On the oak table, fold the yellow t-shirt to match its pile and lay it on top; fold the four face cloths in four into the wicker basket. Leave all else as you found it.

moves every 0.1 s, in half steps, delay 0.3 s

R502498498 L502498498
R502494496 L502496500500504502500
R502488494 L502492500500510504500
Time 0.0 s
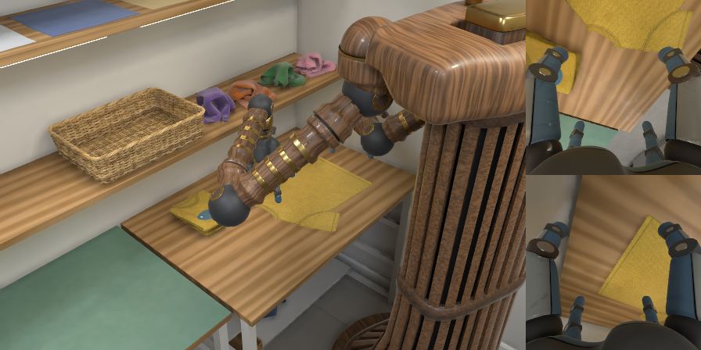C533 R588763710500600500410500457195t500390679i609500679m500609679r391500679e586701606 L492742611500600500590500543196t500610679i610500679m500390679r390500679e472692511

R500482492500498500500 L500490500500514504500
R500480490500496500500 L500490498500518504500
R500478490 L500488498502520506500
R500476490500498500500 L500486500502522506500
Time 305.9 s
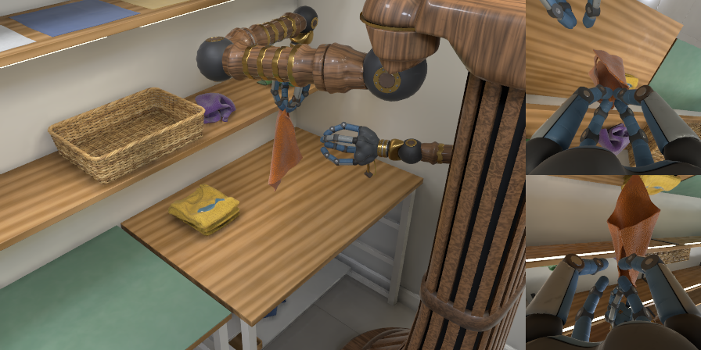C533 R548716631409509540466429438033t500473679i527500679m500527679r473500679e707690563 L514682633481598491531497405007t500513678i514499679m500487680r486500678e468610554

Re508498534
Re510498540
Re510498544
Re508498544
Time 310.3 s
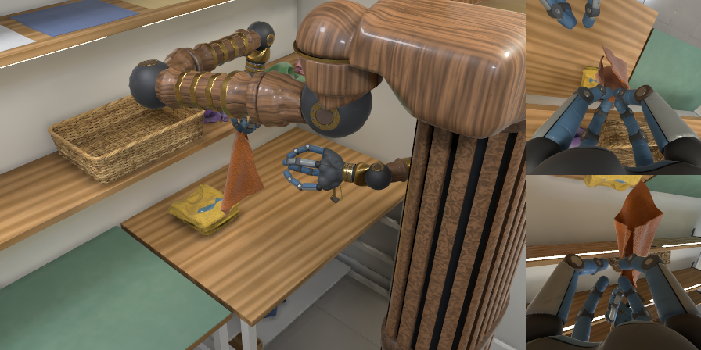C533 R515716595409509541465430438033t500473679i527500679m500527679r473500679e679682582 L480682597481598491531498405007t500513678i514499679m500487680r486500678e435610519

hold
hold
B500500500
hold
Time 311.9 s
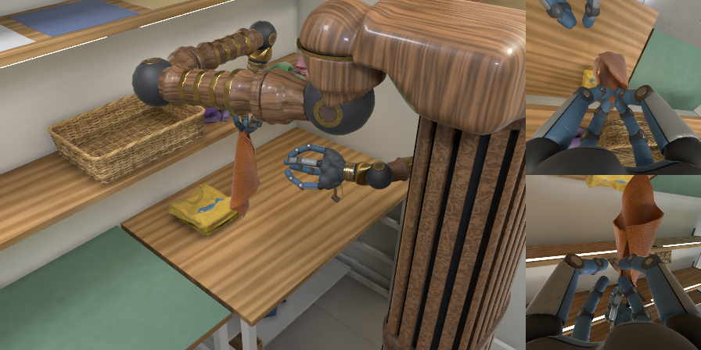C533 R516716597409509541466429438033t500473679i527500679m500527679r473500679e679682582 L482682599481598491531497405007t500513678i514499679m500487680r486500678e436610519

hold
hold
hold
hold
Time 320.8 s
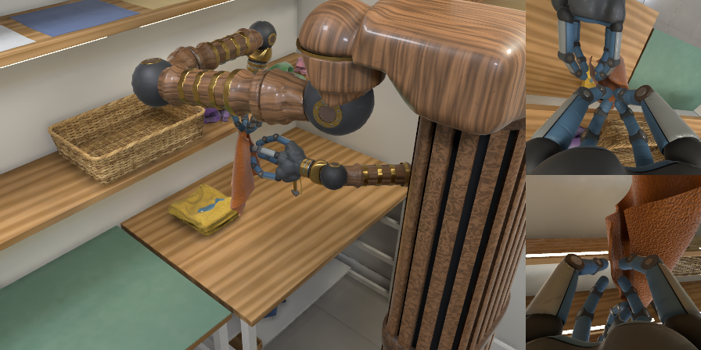C533 R488711607419504559456430444033t500473679i527500679m500527679r473500679e649701569 L481682599481598491531497405007t500513678i514499679m500487680r486500678e436610519

R502536500502500502500
R502534500
R500532498500500502500
R500530498500500502500
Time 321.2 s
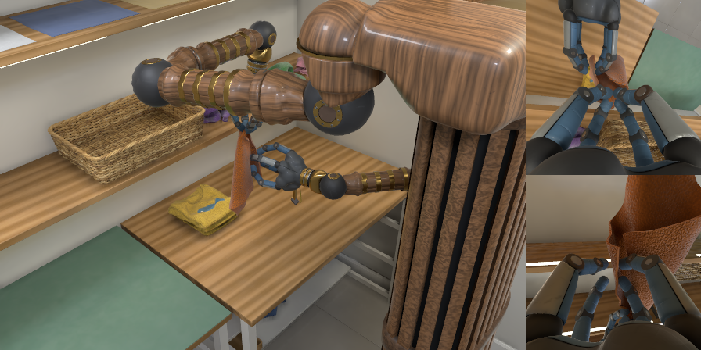C533 R488719607419502559457430443033t500473679i527500679m500527679r473500679e649702569 L481682599481598491531497405007t500513678i514499679m500487680r486500678e436610519

R502526498
R502518498502500500500
R500510498
hold
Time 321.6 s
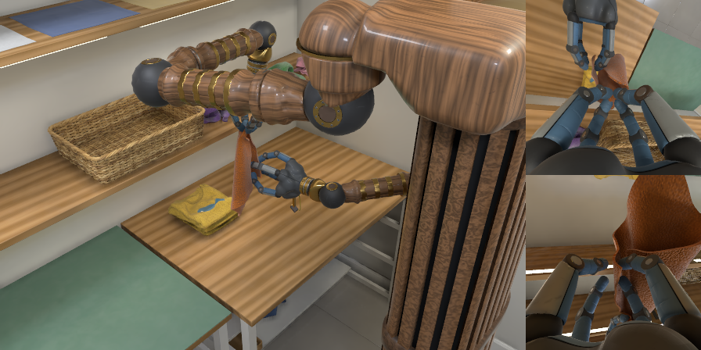C533 R488726607419500559458429443033t500473679i527500679m500527679r473500679e647702568 L481682599481598491531497405007t500513678i514499679m500487680r486500678e436610519

hold
hold
hold
hold
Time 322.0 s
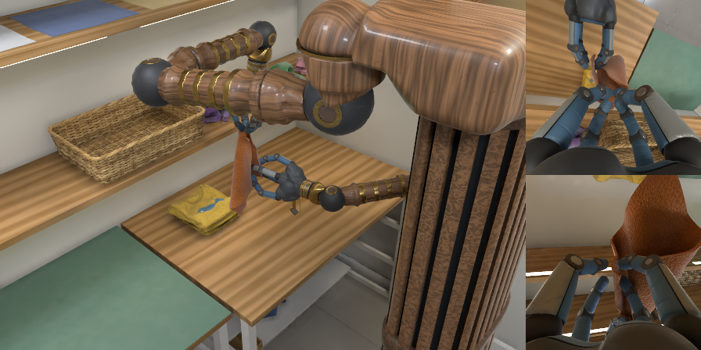C533 R488728607419500559458430443033t500473679i527500679m500527679r473500679e646702568 L481682599481598491531497405007t500513678i514499679m500487680r486500678e436610519

hold
hold
hold
hold
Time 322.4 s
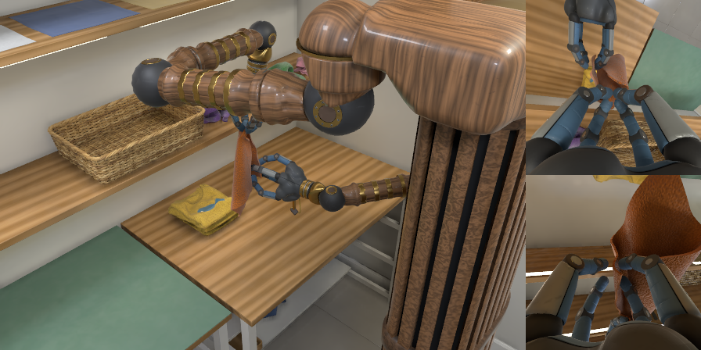C533 R488728607419500559458430443033t500473679i527500679m500527679r473500679e646702568 L481682599481598491531497405007t500513678i514499679m500487680r486500678e436610519

hold
hold
hold
hold
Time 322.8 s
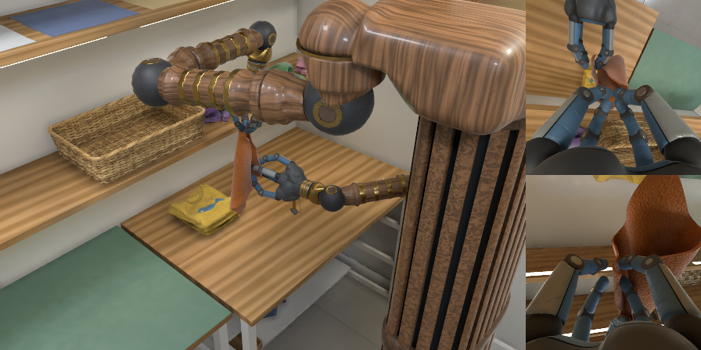C533 R488728607419500559458430443033t500473679i527500679m500527679r473500679e646702568 L481682599481598491531497405007t500513678i514499679m500487680r486500678e436610519

hold
hold
hold
hold
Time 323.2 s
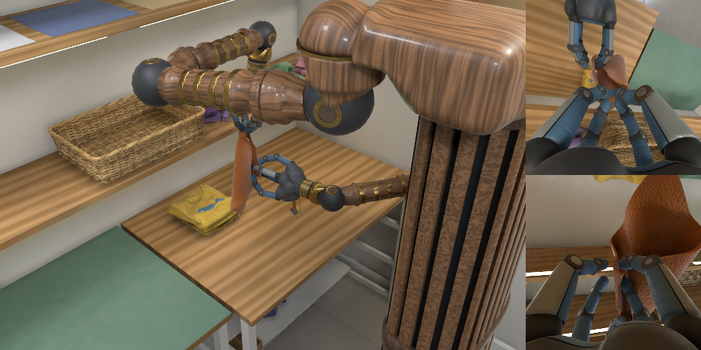C533 R488728607419500559458430443033t500473679i527500679m500527679r473500679e646702568 L481682599481598491531497405007t500513678i514499679m500487680r486500678e436610519

hold
hold
hold
hold
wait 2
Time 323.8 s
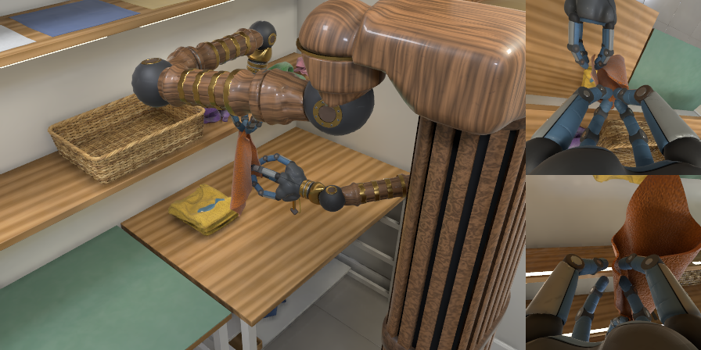C533 R488728607419500559458430443033t500473679i527500679m500527679r473500679e646702568 L481682599481598491531497405007t500513678i514499679m500487680r486500678e436610519

hold
R502498496t500504500i496500500m500496500r504500500
R504498494t500505500i495500500m500495500r505500500
R504498494t500505500i495500500m500495500r505500500
R504498494t500505500i494500500m500495500r505500500
Rt500505500i494500500m500495500r505500500
Rt500505500i494500500m500495500r505500500
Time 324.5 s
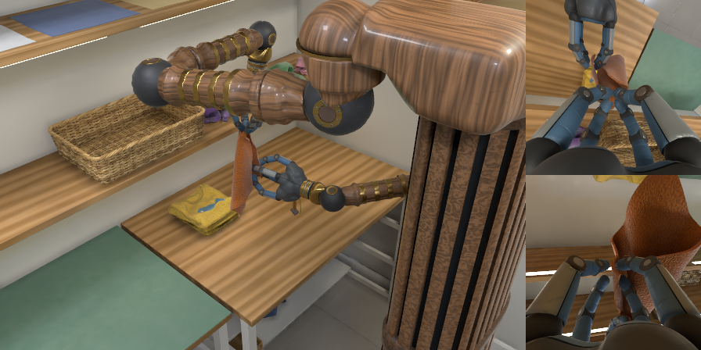C533 R489728607419500559458430443026t500477679i523500679m500523679r476500679e647702568 L481682599481598491531497405007t500513678i514499679m500487680r486500678e436610519

Rt500506500i494500500m500494500r506500500
Rt500506500i494500500m500494500r506500500
Rt500506499i494500499m500494499r506500499
Rt500507499i493500499m500493499r507500499
